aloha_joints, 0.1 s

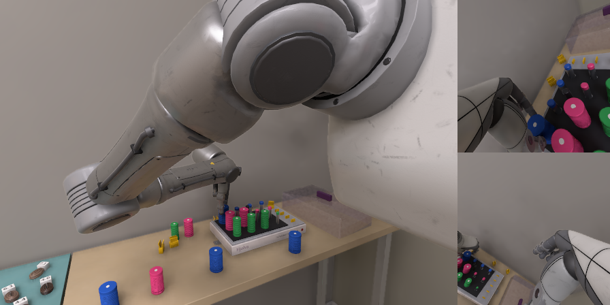R joints 91 72 -46 122 -95 99 -111, 485 -180 530, 0 0 -100, 100 0 0, 104, tips 9 -10 133, 25 112 135, 7 113 135, -11 113 131. L joints 45 35 -63 102 33 -58 39, 643 48 97, 0 0 -100, -81 58 0, 22, tips 14 -23 134, 17 -74 135, 7 -49 68, -11 -47 60. Torso joints 826. Base. Camera -109 379 466, 88 -42 -21, -43 -90 -2
[0.782, 0.616, -1.105, 1.773, 0.572, -1.013, 0.688, 0.22, 0.014, -0.023, 0.134, 0.017, -0.074, 0.135, 0.007, -0.049, 0.068, -0.011, -0.047, 0.060, 1.581, 1.258, -0.806, 2.124, -1.656, 1.721, -1.940, 1.00, 0.009, -0.010, 0.133, 0.025, 0.112, 0.135, 0.007, 0.113, 0.135, -0.011, 0.113, 0.131, 0.826, 0.000, 0.000, 0.000]

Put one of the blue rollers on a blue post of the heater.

[0.780, 0.615, -1.105, 1.771, 0.570, -1.011, 0.688, 0.23, 0.013, -0.021, 0.134, 0.017, -0.076, 0.135, 0.007, -0.048, 0.068, -0.011, -0.047, 0.060, 1.581, 1.258, -0.806, 2.124, -1.656, 1.721, -1.940, 1.00, 0.009, -0.010, 0.133, 0.025, 0.112, 0.135, 0.007, 0.113, 0.135, -0.011, 0.113, 0.131, 0.826, 0.000, 0.000, 0.000]
